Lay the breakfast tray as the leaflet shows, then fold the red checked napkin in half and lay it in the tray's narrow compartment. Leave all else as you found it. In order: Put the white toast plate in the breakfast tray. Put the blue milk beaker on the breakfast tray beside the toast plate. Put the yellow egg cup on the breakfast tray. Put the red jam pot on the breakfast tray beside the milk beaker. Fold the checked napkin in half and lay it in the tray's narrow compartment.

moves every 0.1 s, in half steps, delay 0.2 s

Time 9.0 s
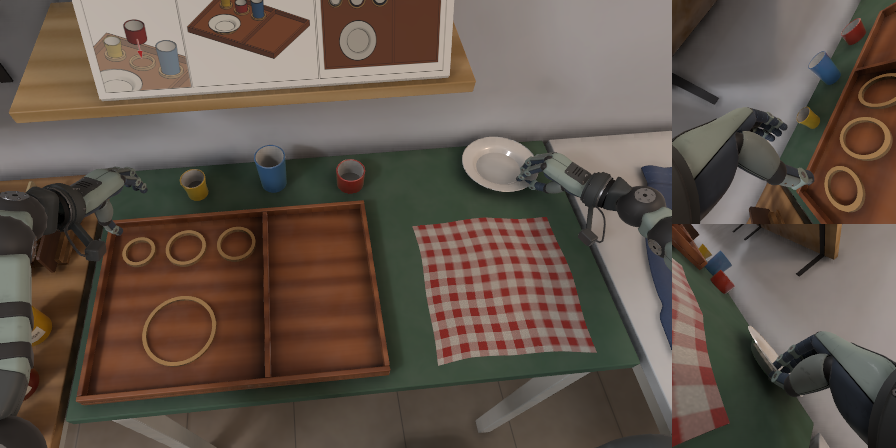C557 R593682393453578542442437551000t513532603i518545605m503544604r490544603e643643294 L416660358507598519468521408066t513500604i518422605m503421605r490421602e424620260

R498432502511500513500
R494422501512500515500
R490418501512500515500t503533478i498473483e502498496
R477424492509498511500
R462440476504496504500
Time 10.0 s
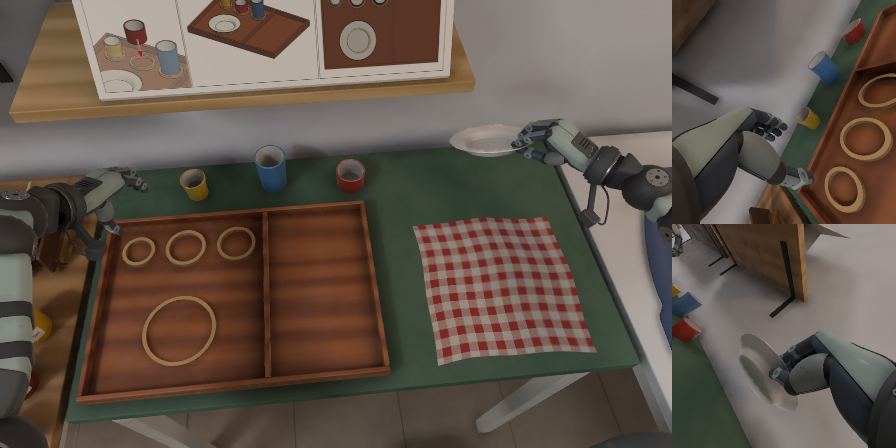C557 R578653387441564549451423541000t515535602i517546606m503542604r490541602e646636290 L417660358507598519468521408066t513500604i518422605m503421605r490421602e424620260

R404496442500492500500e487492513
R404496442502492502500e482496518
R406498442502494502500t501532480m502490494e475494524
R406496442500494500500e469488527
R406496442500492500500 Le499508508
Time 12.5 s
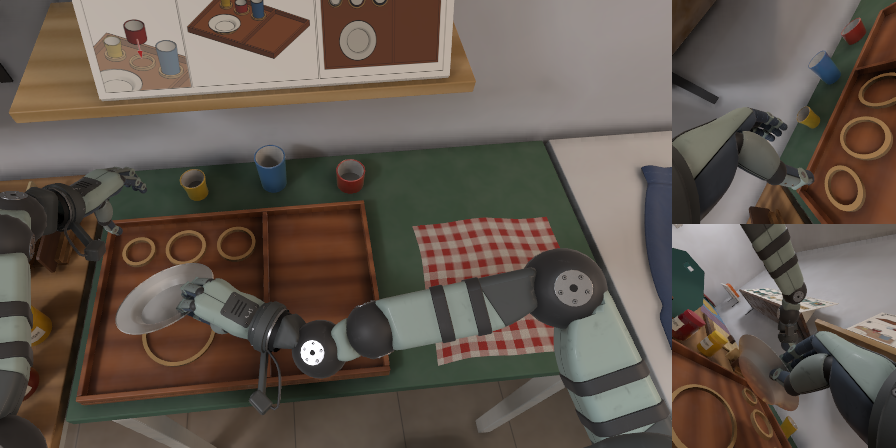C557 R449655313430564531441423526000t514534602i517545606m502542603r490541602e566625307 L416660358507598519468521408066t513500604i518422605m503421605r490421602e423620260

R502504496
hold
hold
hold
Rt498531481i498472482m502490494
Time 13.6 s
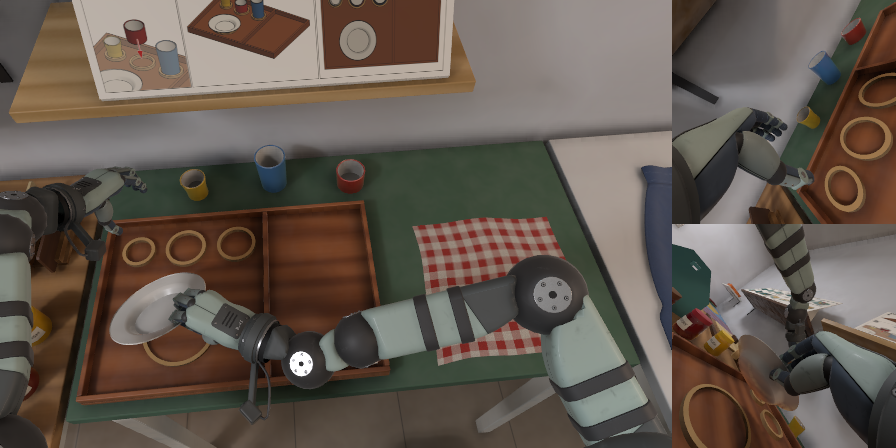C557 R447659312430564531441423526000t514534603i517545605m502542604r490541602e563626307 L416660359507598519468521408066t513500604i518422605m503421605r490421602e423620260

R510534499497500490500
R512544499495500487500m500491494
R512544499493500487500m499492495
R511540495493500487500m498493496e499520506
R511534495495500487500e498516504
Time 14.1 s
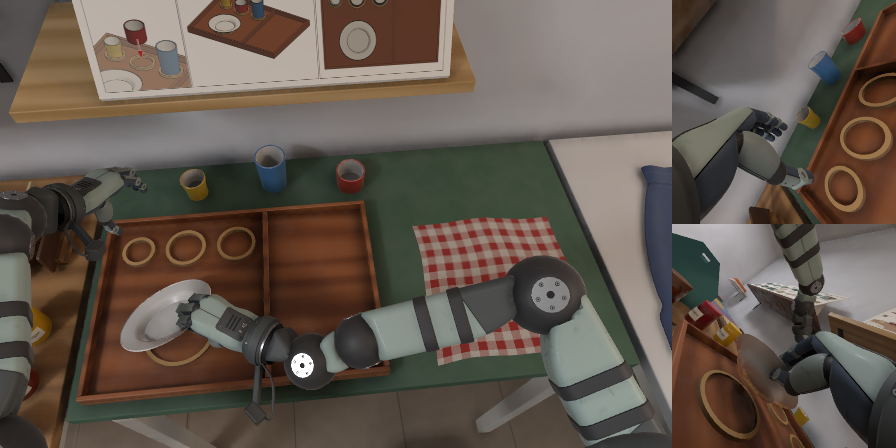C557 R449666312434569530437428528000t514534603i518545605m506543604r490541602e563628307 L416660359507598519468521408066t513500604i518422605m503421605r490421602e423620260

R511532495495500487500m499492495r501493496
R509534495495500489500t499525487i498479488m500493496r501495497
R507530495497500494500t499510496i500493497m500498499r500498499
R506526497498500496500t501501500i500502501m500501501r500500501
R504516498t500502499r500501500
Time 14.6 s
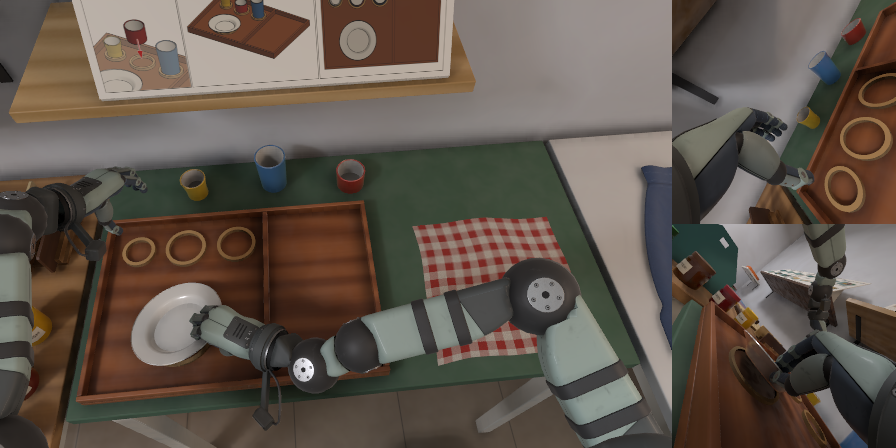C557 R451677311443578526429437532000t512531604i518543605m504542603r490542602e563631308 L416660358507598520468521408066t513500604i518422605m503421605r490421602e423620260

Rt500503499i500502500m500502500r500501500
Rt500503499i500502500m500502500r500501500
Rt500501499i500504500m501504500r500503500
Rt500496499i500509500m501509501r500509500
Rt500493500m500509501r500513499
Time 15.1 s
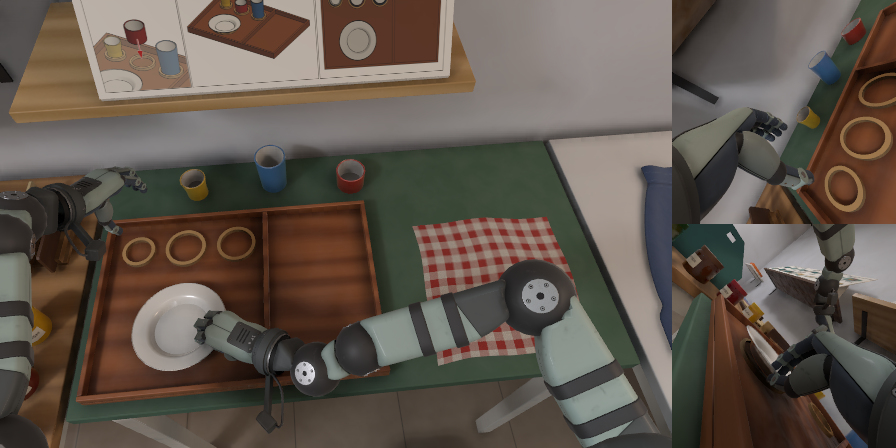C557 R452680311444579526428438532005t513528604i518547605m504545604r490544602e562632308 L416660359507598519468521408066t513500604i518422605m503421605r490421602e423620260

R502496498t500497500i500502500m499503501r500507500 L504498498t500501500i500499500m500499500
R513482493t500495501i500502500m499503501r500505500 L521498508502496500500t500504500i500496500m500496500r500497500
R529464489t500496500i500502500m499503500 L540496522504490500500t500501500i500499500m500499500r500499500
R545446495500496498500t500492500i500507500m499507500r500505500 L561496537506486499500t500503500i500497500m500497500r500496500
R558440506499494494500t500497500i500502500m499502500r500501500 L578496546508482499500t500504500i500496500m500496500r500496500
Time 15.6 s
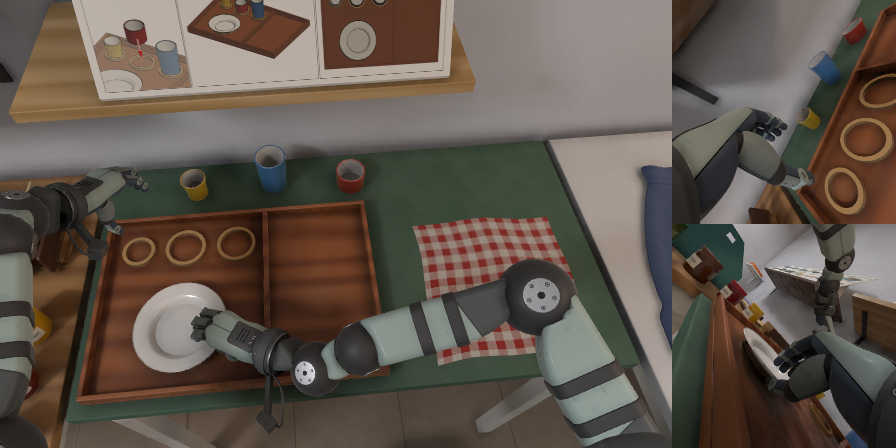C557 R453677310444579525428438532019t512522604i518554605m504553605r490556602e565629308 L419660360507598520470521407070t513502604i518419605m503419605r490419602e423620261

R572454524497492488500t500498500i500504500m500504500r500503500e576466508 L585496553508480499500i500496500
R585478537497490486500m500503500r500502500e587480511 L587496553508478499500m500498500
R590494546498490484500t500497500i500506500m500506500r500506500e590488507 L587496553508478499500
R590500546498488484500t500493500i500508500m500508500r500508500e586492503 L587496553508478499500
R590504546498488484500t500490500i500510500m500510500r500510500e583496499 L585498553508480499500
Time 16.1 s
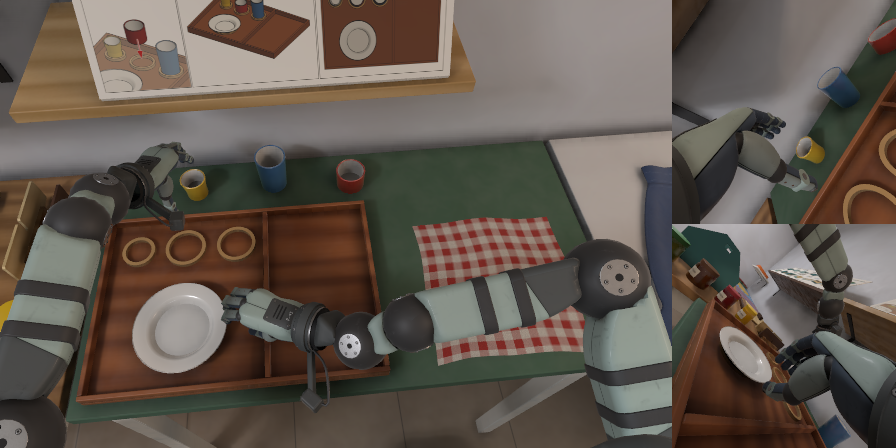C557 R472667316450584520421446529030t512517604i518560605m503560605r490560602e586621310 L440659374503596528487528405078t513506604i518415605m503415605r489415602e429618269

R590504546498490484500t500489500i500511500m500511500r500511500e577498494 L587496553508480499500
R590506546498490484500t500489500i500511500m500511500r500511500e571502489 L583498551506480499500
R590508546498488484500t500493500e566502487 L577500548506482499500
R586506543498488484500e558500486 L563502537506488501500
R580506541498490484500e548500487 L544502525
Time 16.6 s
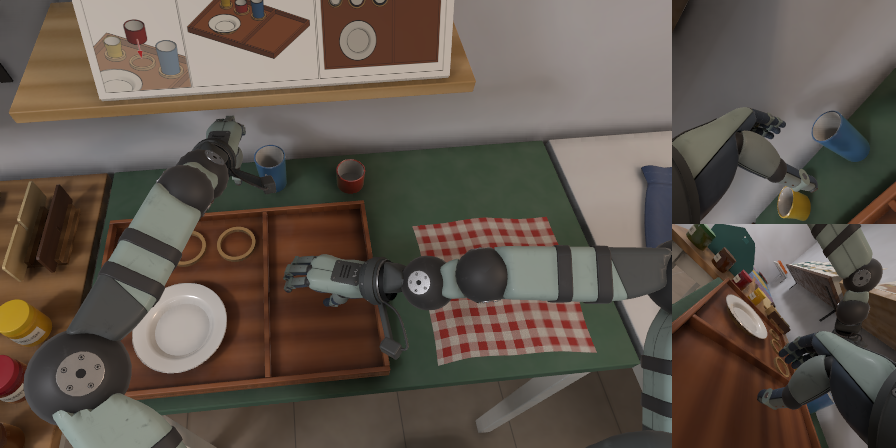C557 R497669328461591513411459521059t512503604i518575606m503575605r490575602e608620308 L462659389498594534506534406078t513506604i518415605m503415605r489415602e446616284

R565504531497492488500 L521506512
R548504523499494490500 L508506503
R525500513
L500500498
R502500498
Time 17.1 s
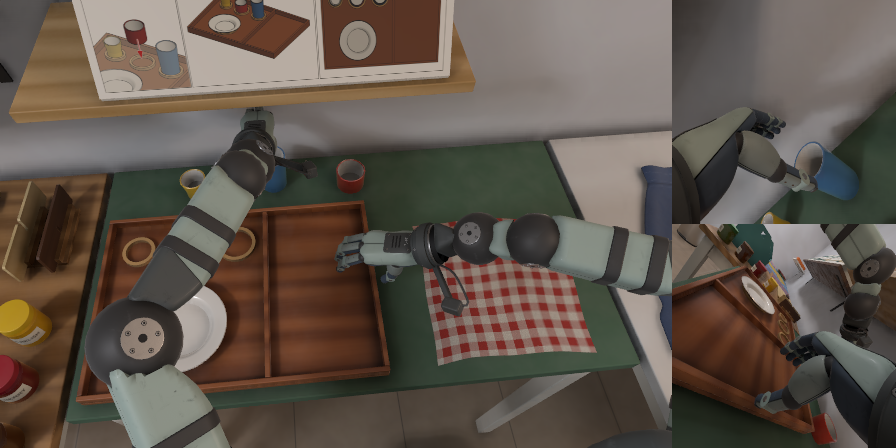C557 R515670337471595509406470515064t512501604i518577605m503577605r490578602e617620305 L470661394496593536509536407078t513506604i518415605m503415605r489415602e451616288

hold
R502498500 L500500496
R517500508498498496500 L503512490
R538502518499496492500 L504524484t500498500i500501500m500501500r500501500
R559504528497492490500 L501534486t500494500i500504500m500505500r500505500
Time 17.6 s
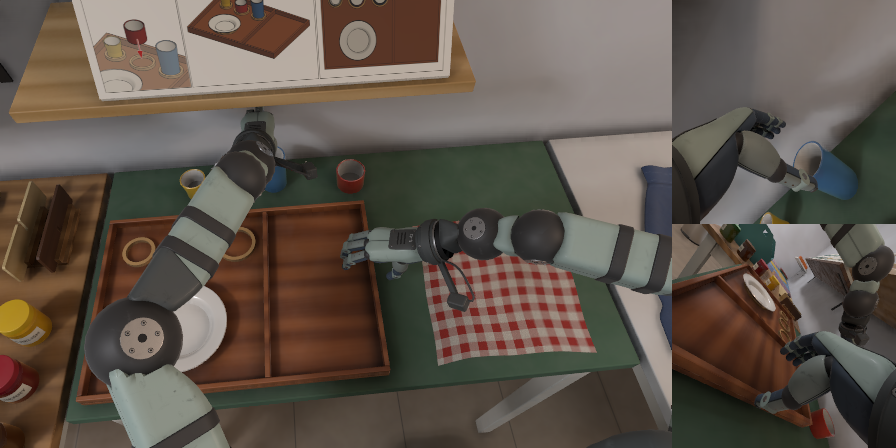C557 R516671338472596509405471514064t512501604i518577605m503577605r490578602e617620305 L470661394496593536509536407078t513506604i518415605m503415605r489415602e451616288

R576508538497490488500 L501538494i500504500
R584508543497490486500 L502538498t500495500i500504500m500505500r500505500
R586508543498490484500 L502534498t500495500i500504500m500505500r500505500
R586506543498490484500 L498520498t500494500i500504500m500505500r500505500
R586506543498490484500 Lt500494500i500499500m499500500r500505500
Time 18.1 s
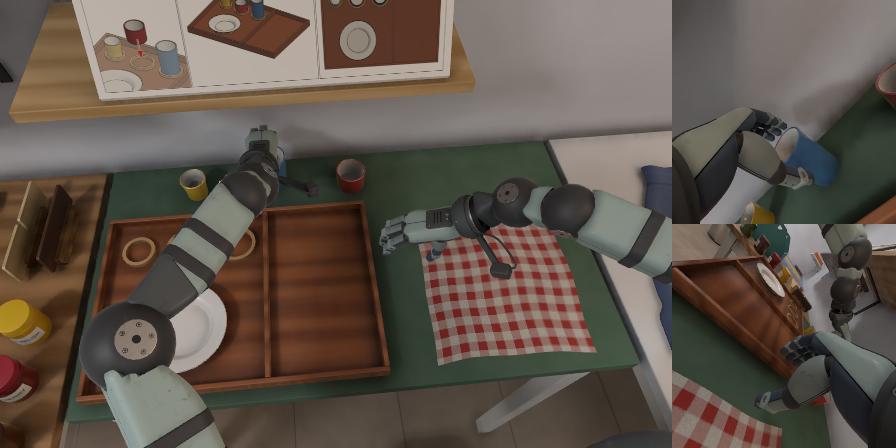C557 R535673347482598504402482508064t512501604i518577605m503577605r490578602e621619302 L471671393496593536509536407067t513500604i518420606m503420605r490421602e448619288

R586508543498488484500 Lt500495500i500497500m500498500r500505500
R584510541498490484500 Lt500495500r500505500
R582510541497492486500 Lt500495500r500505500
R578510538499494490500 Lt500495500i500499500r499500500
R565510531 Lt500497500i500501500m500501500r500497500
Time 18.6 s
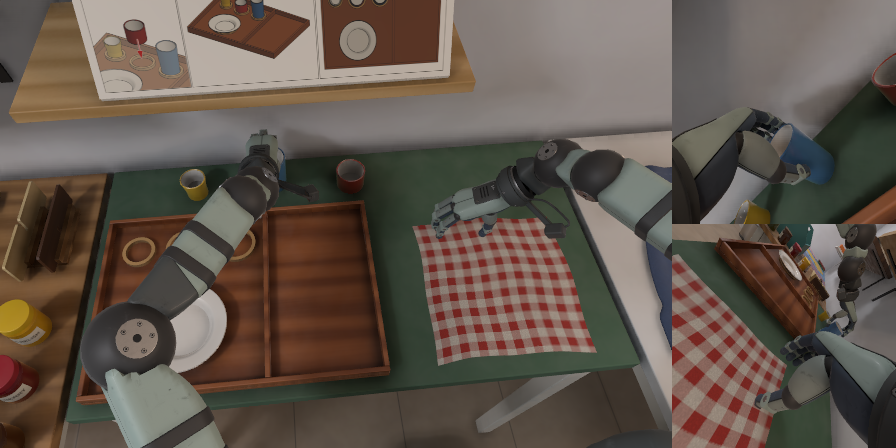C557 R559675359496600500400496498064t512501604i518577605m503577605r490578602e620616301 L471673393496593536509536407059t513492604i518420606m503421605r490428602e448621289

R546510521 Lt500486499i500508501m500505500
R525506511 Lt501476496i499514501m500508500r501499500
R508502501 Lt502472494i499516501m500509500r500502500
Lt502473493i499516500m500511499r500504500
Lt502473493i500517500m500512499
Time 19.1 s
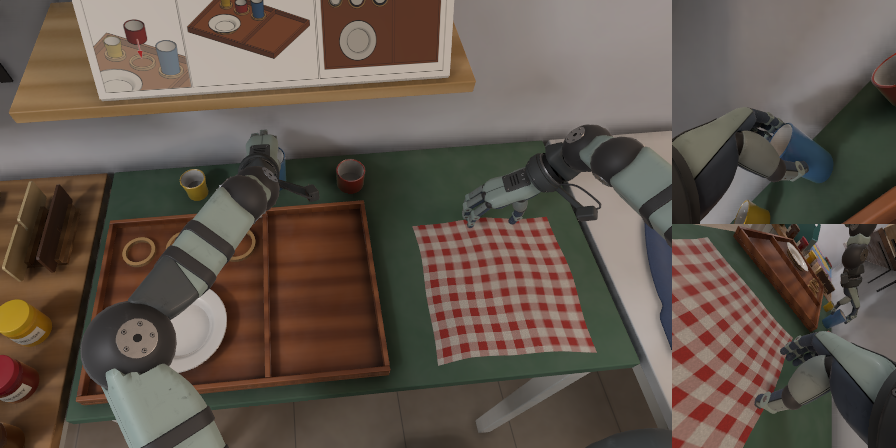C557 R572677366499600500400499496064t512501604i518577605m503577605r490578602e618617302 L471673393496593536509536407053t513487605i518422606m503422605r489426602e448620289

Lr500504500
Lt502472493m501511499
R498498498
R496500498
hold
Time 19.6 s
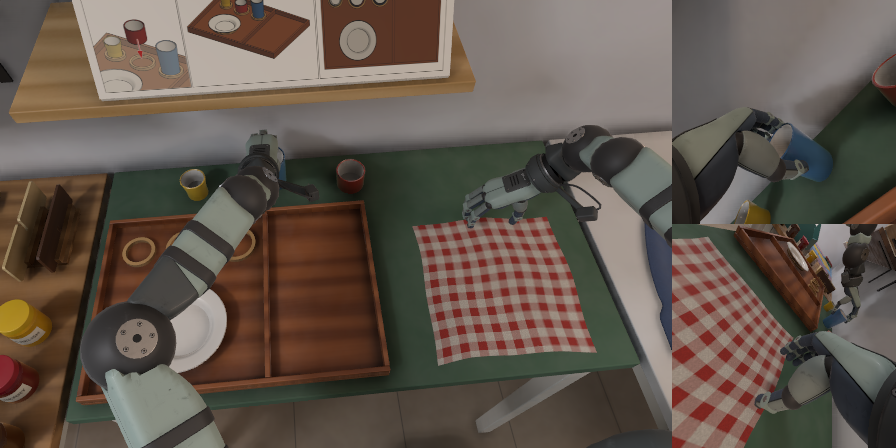C557 R572677366500600500400500496064t512501604i518577605m503577605r490578602e618617302 L471673393496593536509536407051t513488605i518424606m503423605r489428602e448620289

hold
hold
L500484496500502500500
L499468492500506500500
L492452479500514500500
L486450462500520500500
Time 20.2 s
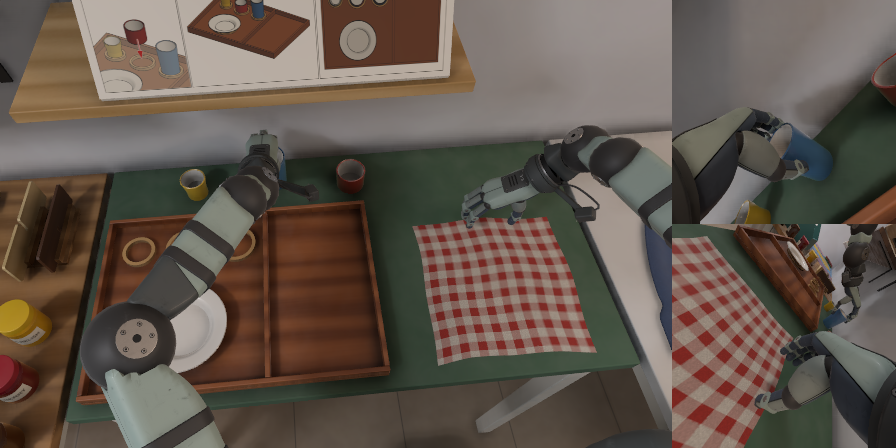C557 R571678366500600500400500496064t512501604i518577605m503577605r490578602e618617302 L471671392497593535508536407051t513488605i519425606m503424605r489428602e447619288

L476460439502526500500
L468474422502530500500e425506430
L463486412500532500500e422520423
L463494408500534500500t501471492i498513500r501502500
L465500410500532500500
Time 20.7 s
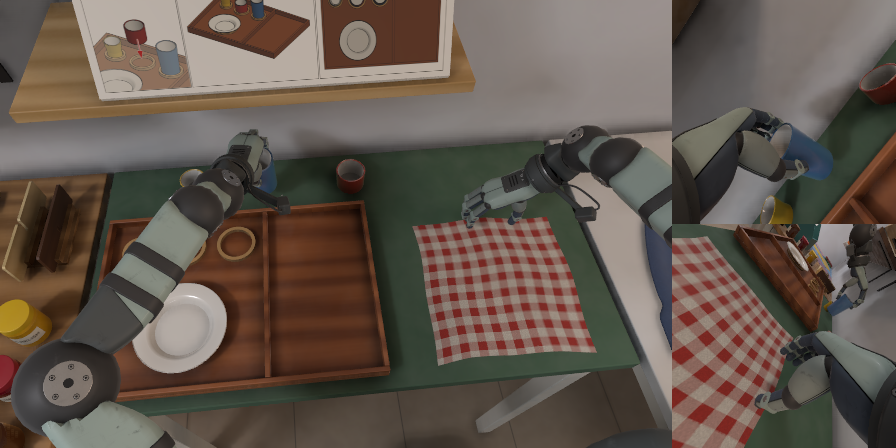C557 R572677366500600500400500496064t512501604i518577605m503577605r490578602e618617302 L466662380504593536490536407051t513488605i519425606m503424605r489428602e435617275

L469506416500530500500
L477508435498520500500
L484508456498508500500
L492506477
L499506492
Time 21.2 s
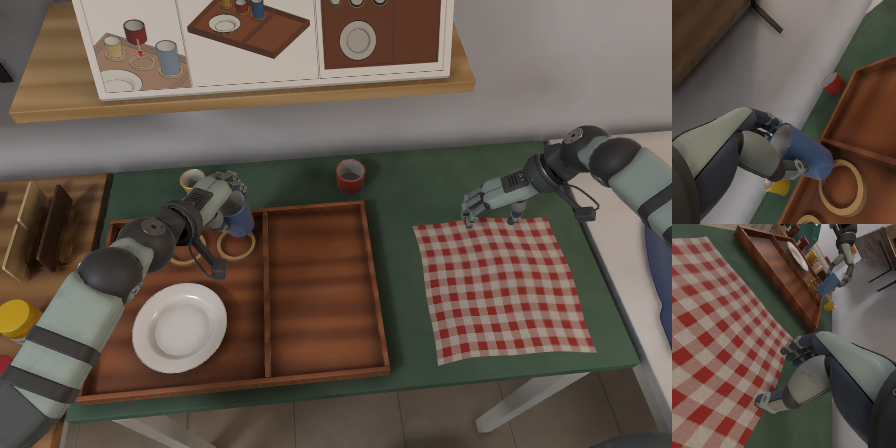C557 R571677365500600500400500496064t512501604i518577605m503577605r490578602e618617302 L457663358513593534466536413051t513487605i518425606m503424605r489428602e419625255

L500502498
hold
hold
hold
L501504488498500504500
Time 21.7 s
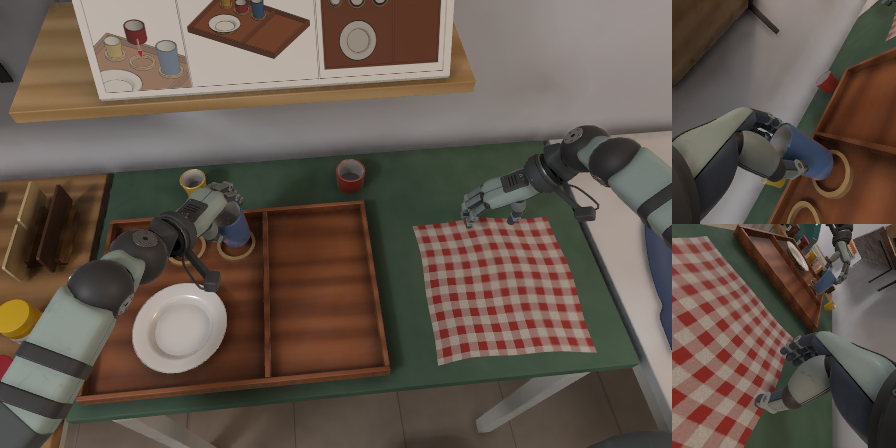C557 R571677366500600500400500496064t512501604i518577605m503577605r490578602e618617302 L456664356514593533465536413051t513487605i518425606m503424605r489428602e418626252

L502512480493502507500
L501516490
L500516504t500478495i499510500m501508499
L500516504502498500500t500492499i500503500m500503500r500501500
L500510496504498500500t500501500i500499500m500499500r500499500
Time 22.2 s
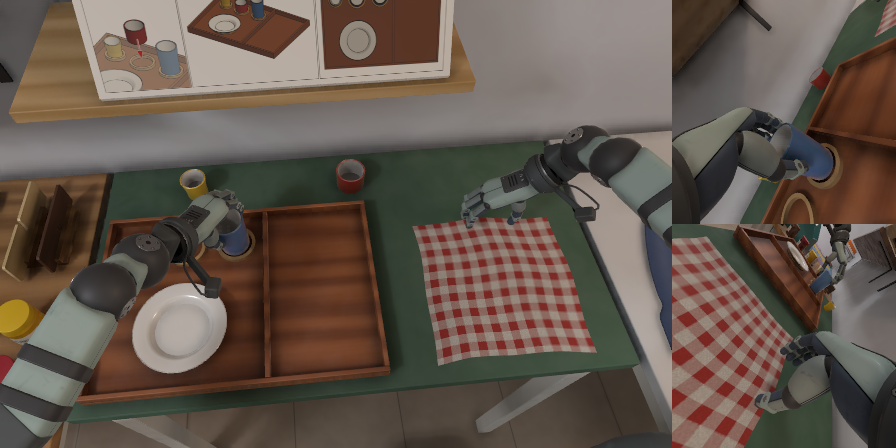C557 R571677365500600500400500496064t512501604i518577605m503577605r490578602e618617302 L456667354511595530463532413051t513487605i518425606m503424605r489428602e418626252

R500498496 L503504492
L502500496i500499500m500499500r500498500
Lt500500499i500499500m500499500
Lt500502500i500497500m500497500r500497500
Lt500508500i499495501m500493500r500494500
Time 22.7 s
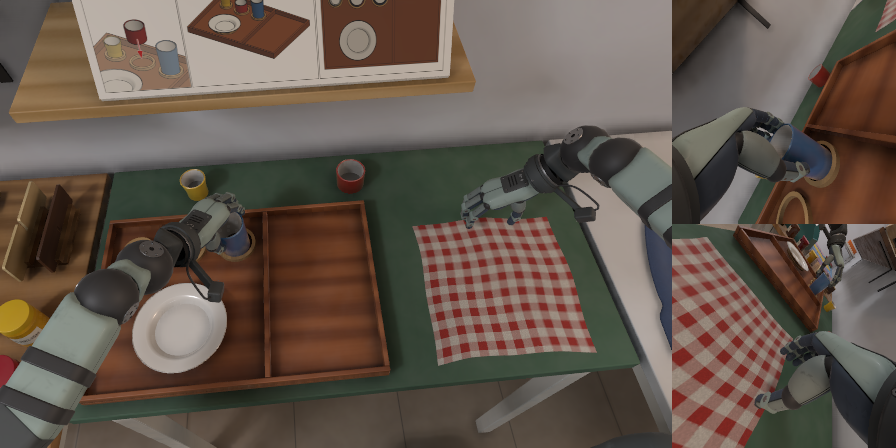C557 R571677365500600500400500496064t512501604i518577605m503577605r490578602e618617302 L456670354511594532464533413055t513490605i518422606m503422605r489427602e417628252

Lt500513500i499491499m500491500r500491500
Lt500507500i499496500m500498500r500497500
L500488496t499506500i500495499m500498500r500497500
L500474496t499505500i500495498m500496500r501496500
L502460498i500497499m500496500
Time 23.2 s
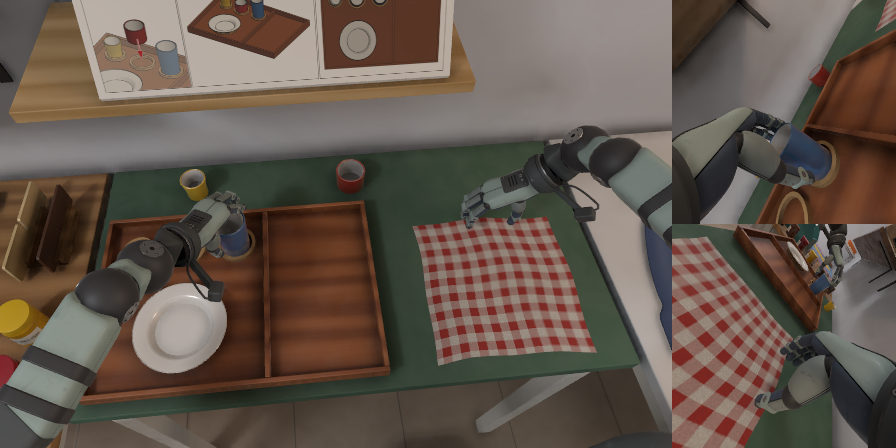C557 R571677365500600500400500496064t512501604i518577605m503577605r490578602e618617302 L456670354511594531464533413073t513500605i517414605m503415605r489420602e417628252

L502452498t500501500i500501501m500501500r500499500
L500448500i500505501m500505500
L497446506498500500500t500498500m500505500r500503500
L488458519496500502500t500496500i500505500m500505500r500504500
L476476534494498501500i500504500m500505500
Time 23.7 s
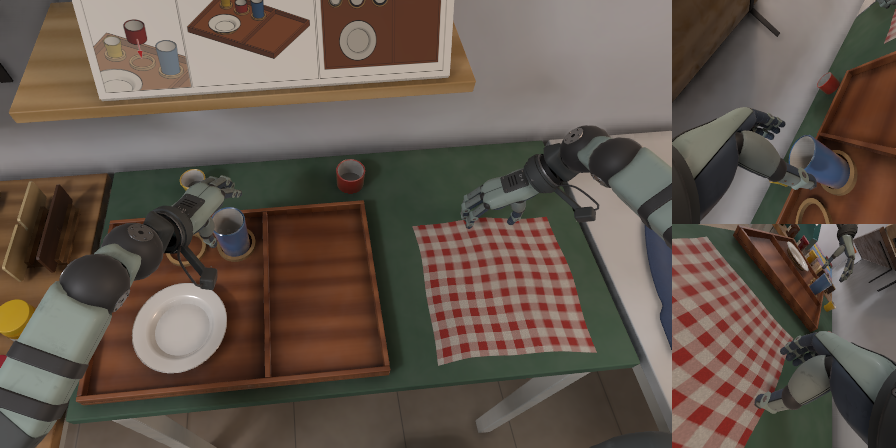C557 R571677365500600500400500496064t512501604i518577605m503577605r490578602e618617302 L456658354511594531464533413076t512504605i517416605m503415605r489417603e418624252

L465498551494496501500t500497500i500504500m500505500r500503500
L455516566492496501500t500496500m500501500
L450530573492498503500t500501500i501500500m500501500r500499500
L450538575492496503500t500499500i500501500m500501500r500501500
L450542571492496503500t500489501i500507501m500505500
